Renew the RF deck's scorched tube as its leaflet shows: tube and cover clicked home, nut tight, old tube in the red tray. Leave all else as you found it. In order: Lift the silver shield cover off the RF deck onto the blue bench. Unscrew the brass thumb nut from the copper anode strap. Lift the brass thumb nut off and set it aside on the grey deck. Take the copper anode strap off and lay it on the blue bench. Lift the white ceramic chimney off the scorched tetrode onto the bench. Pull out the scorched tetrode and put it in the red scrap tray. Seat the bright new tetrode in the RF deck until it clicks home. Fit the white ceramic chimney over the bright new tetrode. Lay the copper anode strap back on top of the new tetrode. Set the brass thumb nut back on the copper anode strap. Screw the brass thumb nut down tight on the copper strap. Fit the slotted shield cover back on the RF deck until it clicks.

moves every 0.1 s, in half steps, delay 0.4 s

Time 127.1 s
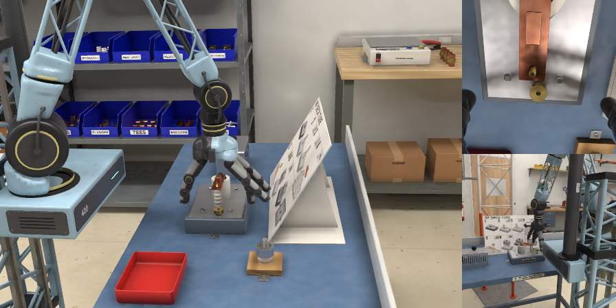C522 R486658582501600500599500490149t500413676i530625657m500585678r470625657e430489565

R500476515t500506499m500488500
R502476517t500507499m500489500
R501478521501500498500t500507500m500488500
R499480525t500508500m500488500
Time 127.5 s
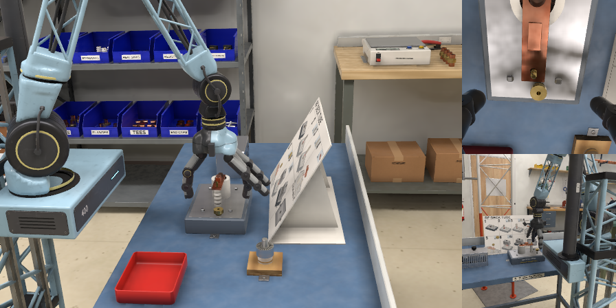C522 R486654584501600500599499490125t500424677i530625657m500572678r470625657e426487565

R499484527501500498500t500509500m500488500
R501490527501500498500t500509500m500488500
R500492529t500509500m500489500
R498494529499500498500t500509500m500488500
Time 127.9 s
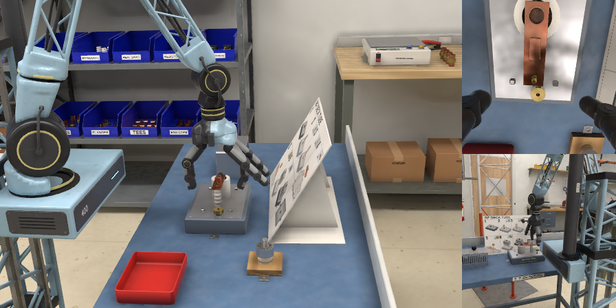C522 R487649587502600500599498490104t500431676i530625657m500558678r470625657e422486565

R498496529499500496500t500510500m500488500
R499498527t500510500m500488500
R502498523501500498500t500510500m500488500
R501498521501500498500t500511500m500495500
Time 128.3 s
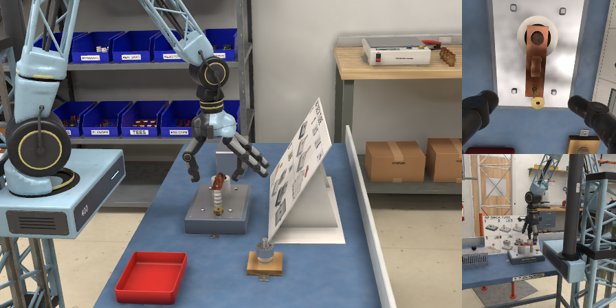C522 R487647593504600500599496490081t500440676i530625657m500544678r470625657e420485566

R499498518t500511500m500495500
R499498512501500498500t500512500m500497500
R500498508t500512500
R500498506t500512500m500498500
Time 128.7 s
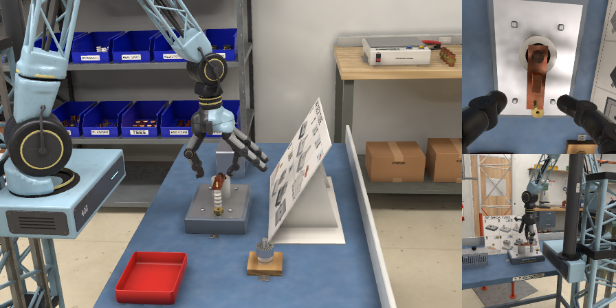C522 R487646599506600499599494490056t500451676i530625657m500530678r470625657e419486568

Rt500503499m500494499
Rt500510497i500495504m500482494r500497502
Rt500503500i500501500m500501500r500500499
R499502498t500504500i500501499m500503501r500501499
